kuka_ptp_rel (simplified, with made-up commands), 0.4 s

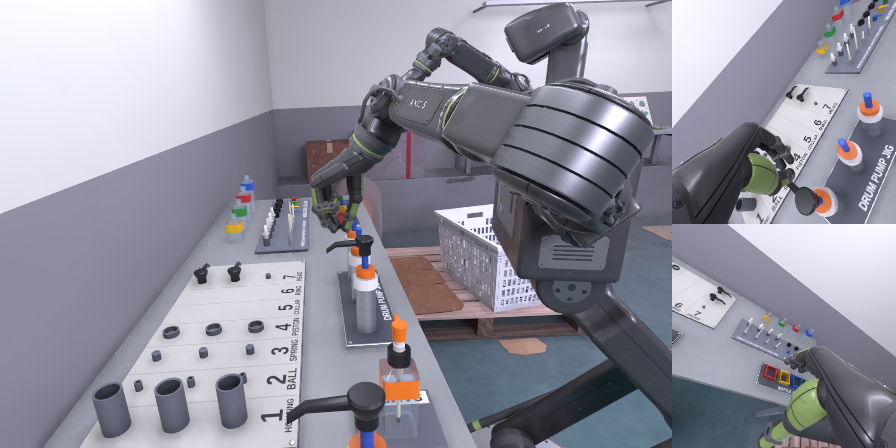R joints 21 118 23 113 117 -84 31, 328 -344 334, 0 0 -100, 100 0 0, 96, tips 15 -12 123, 21 106 124, 4 106 125, -13 107 122, -28 104 102. L joints 136 61 -109 127 91 -72 54, 407 197 199, -1 1 -100, -98 22 1, 3, tips 15 -38 124, 23 -56 125, 6 -56 125, -10 -40 66, -21 -39 59. Torso joints 342. Base. Camera 281 833 413, 20 -93 -31, -98 -19 -4

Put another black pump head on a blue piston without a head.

L: PTP_REL {A1 -0.48, A2 -2.48, A3 0.63, A4 -3.04, A5 0.67, A6 -0.01, A7 -0.42}
L: GRIP(26.1)
L: SET_thumb({thumb_x 0.1, thumb_y 15.9, thumb_z 0.0})
L: SET_index({index_x 0.1, index_y -14.6, index_z 0.0})
L: SET_middle({middle_x 0.0, middle_y -14.8, middle_z 0.1})
